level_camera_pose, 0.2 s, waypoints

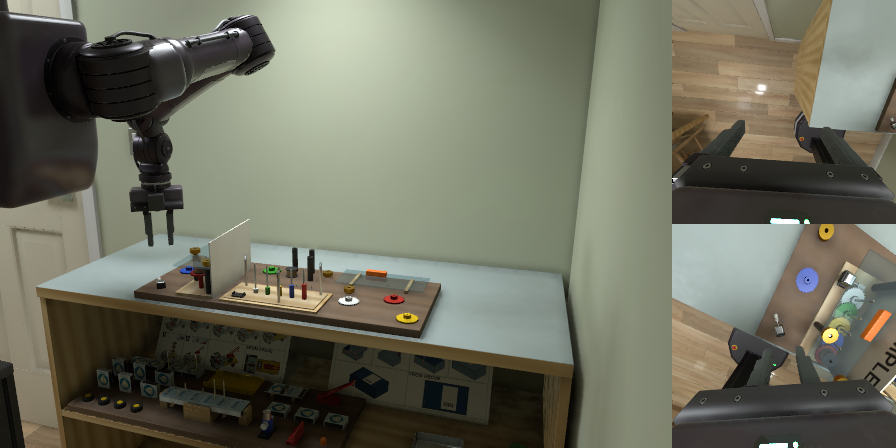R -398 363 1239, 0 100 0, 97 0 24, 32. L -801 207 1457, 0 100 0, 95 0 -32, 110. Base. Camera 497, 0 25 97, 100 0 0
R401591560500600500597500524032 L300552614500600500595500468110 B500500500

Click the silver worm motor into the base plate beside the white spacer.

R398602560500600500594500534032
